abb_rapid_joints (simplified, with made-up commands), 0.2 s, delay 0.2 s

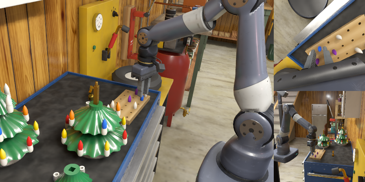R joints 9 26 91 0 63 2, 474 -63 54, 0 0 -100, 18 98 0, 24. Torso joints 524. Base. Camera 89 762 529, 40 -79 -46, -87 -49 9
MoveAbsJ [8.6,26.2,91.3,-0.1,62.6,1.6], v10, fine, tool0;
g_MoveTo 24.3;
Set_torso [524.3];
Set_base [0.0,0.0,0.0];

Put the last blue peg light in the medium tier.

MoveAbsJ [8.5,28.1,92.5,-0.1,59.5,1.7], v40, fine, tool0;
Set_base [-0.1,-0.3,0.0];
